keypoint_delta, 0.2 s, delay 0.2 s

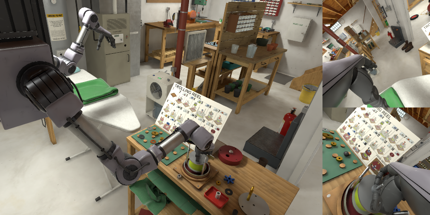R 236 718 763, -1 100 0, 46 0 89, 8, tips 14 29 109, 22 60 110, 5 45 63, -12 42 56, -28 40 51. L -332 390 1389, 0 100 0, -73 0 -68, 96, tips 15 12 123, 26 -105 124, 5 -106 125, -16 -106 122, -40 -102 103. Base. Camera 805, 4 51 86, 100 -7 0

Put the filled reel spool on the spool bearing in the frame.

R500500500497500495502500505t500495500i500504500m500500500r500500500l500500500 L500500500t500500500 B500500500
